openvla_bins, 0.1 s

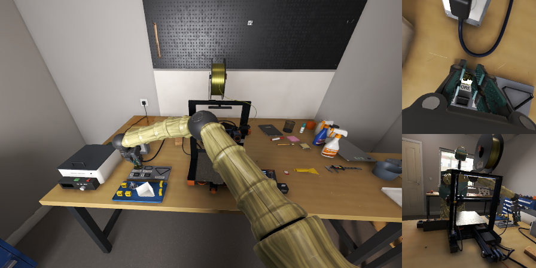R -413 175 938, 2 59 81, 100 3 -4, 22. Base. Camera 699, 0 -86 -52

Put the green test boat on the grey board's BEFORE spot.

128 128 128 128 128 128 82 128 128 128
